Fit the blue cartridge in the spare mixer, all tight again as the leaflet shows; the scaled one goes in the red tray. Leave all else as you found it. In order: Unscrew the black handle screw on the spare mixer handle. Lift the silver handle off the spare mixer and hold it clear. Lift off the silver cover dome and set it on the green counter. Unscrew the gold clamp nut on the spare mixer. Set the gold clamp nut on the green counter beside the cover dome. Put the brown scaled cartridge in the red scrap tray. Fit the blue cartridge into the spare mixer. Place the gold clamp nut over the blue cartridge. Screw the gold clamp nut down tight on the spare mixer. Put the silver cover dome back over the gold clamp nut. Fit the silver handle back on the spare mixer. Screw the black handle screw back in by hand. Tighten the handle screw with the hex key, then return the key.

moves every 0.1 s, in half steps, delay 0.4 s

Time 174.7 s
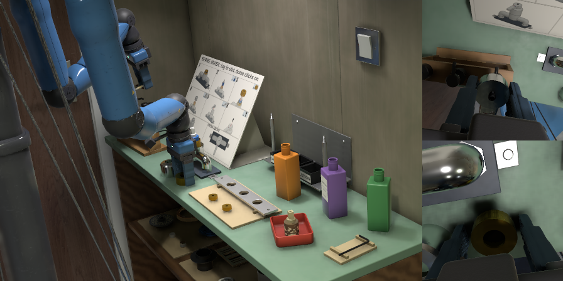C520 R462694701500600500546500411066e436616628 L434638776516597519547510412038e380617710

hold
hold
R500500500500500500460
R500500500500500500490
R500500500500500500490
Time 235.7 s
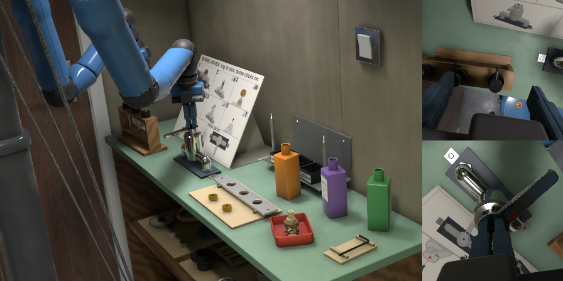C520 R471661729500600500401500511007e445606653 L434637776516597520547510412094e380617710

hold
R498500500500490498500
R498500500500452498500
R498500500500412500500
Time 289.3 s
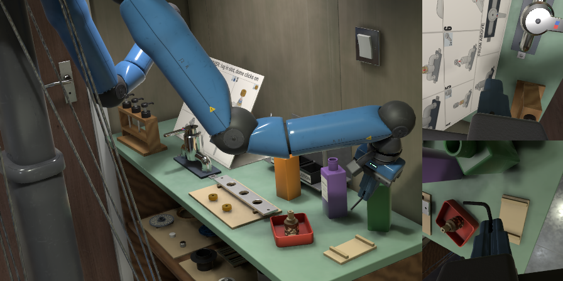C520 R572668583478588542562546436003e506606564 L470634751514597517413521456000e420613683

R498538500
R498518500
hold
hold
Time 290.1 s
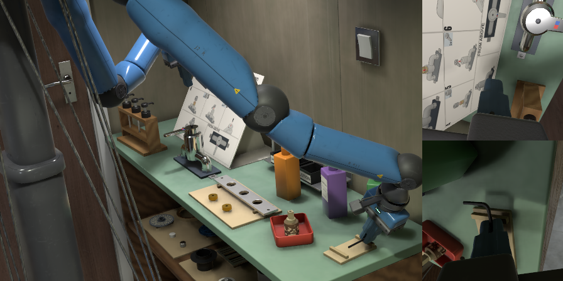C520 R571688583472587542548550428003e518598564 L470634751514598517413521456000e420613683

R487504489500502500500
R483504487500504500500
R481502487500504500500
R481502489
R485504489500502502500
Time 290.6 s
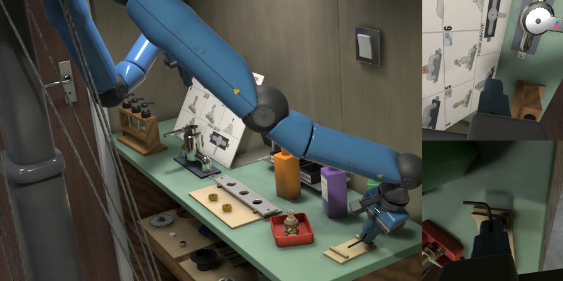C520 R570688582473587542548550428003e516599563 L471634751514598517413521456000e420613683

R488508493
R494510496500502500500
hold
hold
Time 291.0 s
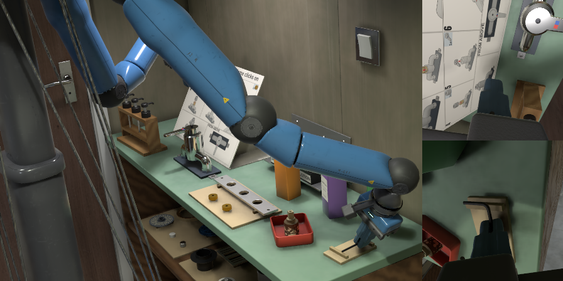C520 R566689580473587542546550427003e510603562 L470634751514598517413521456000e420613683

hold
R500504500500500500510
hold
hold
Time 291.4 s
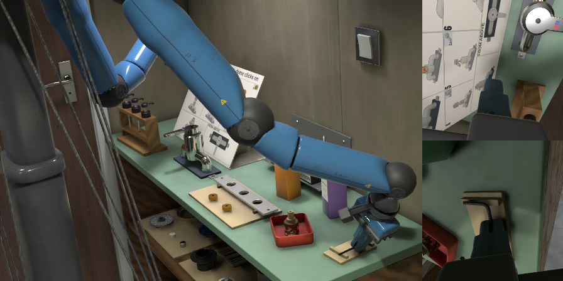C520 R565690579473586543545550426003e510603562 L470634751514598517413521456000e420613683

hold
hold
R500502498500500498500
hold
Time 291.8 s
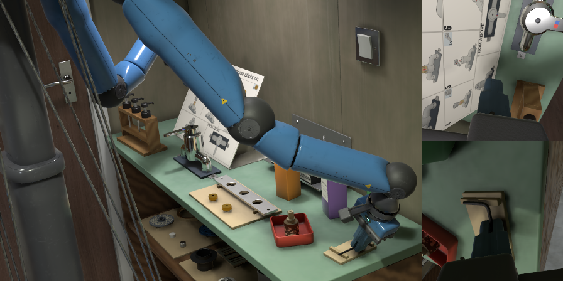C520 R565690579473586543545551426010e511603562 L470634751514598517413521456000e420613683

hold
hold
hold
R502476498 L499498522500500500517
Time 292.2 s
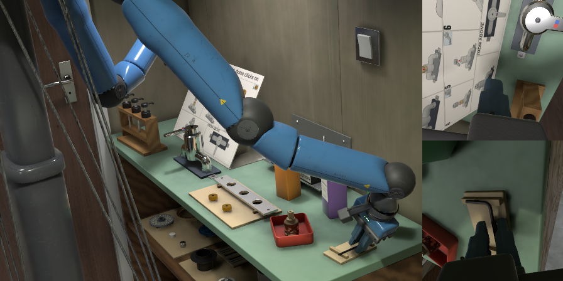C520 R565690580473586543545551427012e510603562 L470634751514598517413521456000e420613683

R502450496496500498512 L497498544500500500533
R502440496487500491500 L497500554
R502440496477500487523 L495500554502500500540
R502442496473500482500 L495498554502500500528
R502444494471500482521 L495498550
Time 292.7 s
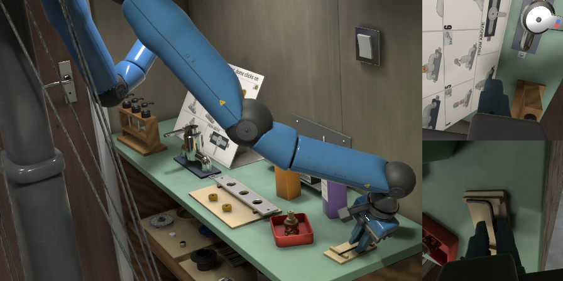C520 R565686579474587543545550426013e506606563 L470634754514598517413521456000e421612686

R504446492471498482500 L498498530
R506446492471498482512
R504446492471500482500
R504450492473500484500
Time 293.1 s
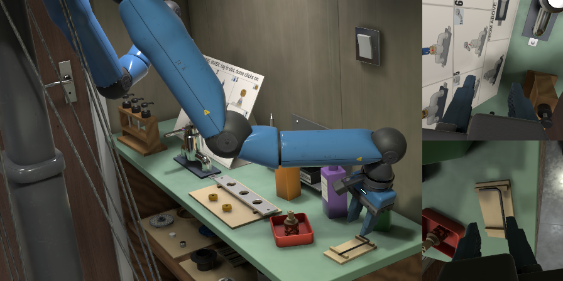C520 R566672578485596524550528418048e495611566 L469634767514597517412521456050e423608694

R502468496483500489500
hold
hold
hold
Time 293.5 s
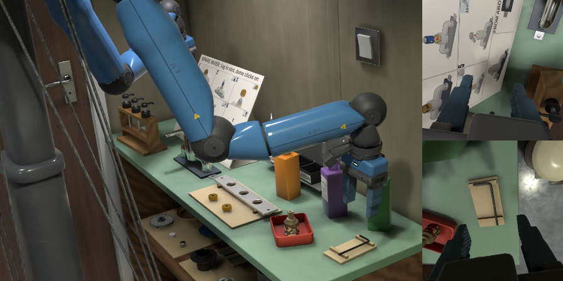C520 R567661576498600503553503415060e489613569 L470634768514597517412521456050e424608695

hold
hold
R500498500
hold
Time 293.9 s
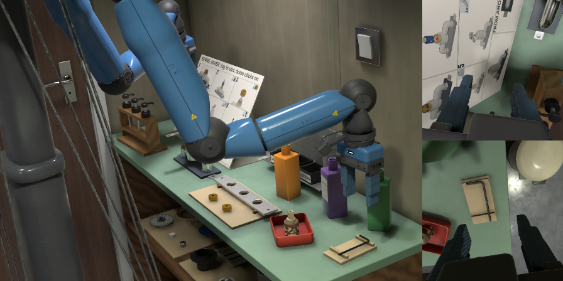C520 R567659576500600500552500415060e489614570 L470634768514597518413521456050e424608695

hold
hold
hold
hold
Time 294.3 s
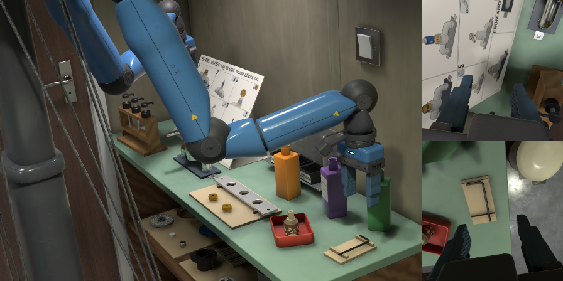C520 R567659576500600500552500415060e489614570 L470634768514597518413521456050e424608695

hold
hold
hold
hold
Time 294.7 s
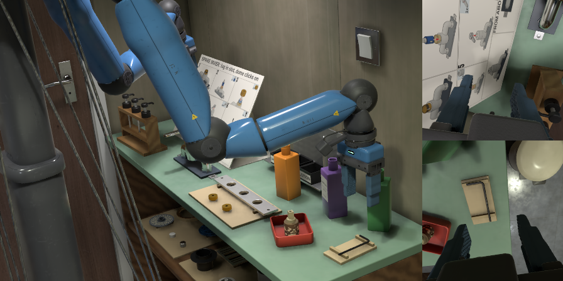C520 R567659576500600500552500415060e489614570 L470634768514597518413521456050e424608695

hold
hold
hold
hold
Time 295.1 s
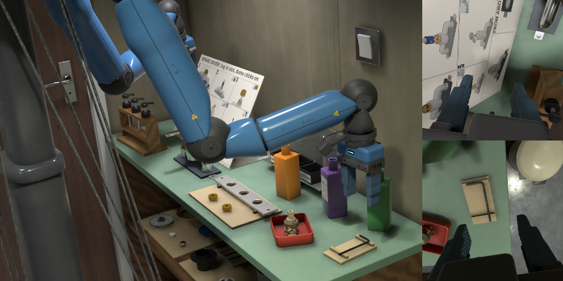C520 R567659576500600500552500415060e489614570 L470634768514597518413521456050e424608695

done
